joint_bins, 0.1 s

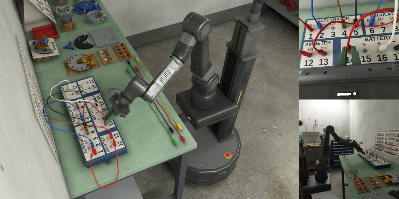R joints -19 25 94 -40 21 52, 663 95 77, 72 -1 -70, -1 -100 0, 11. Torso joints 275. Base. Camera 826 958 1146, -27 -62 -74, -91 42 -1

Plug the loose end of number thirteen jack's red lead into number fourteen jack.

128 129 128 126 127 130 0 128 128 128 128
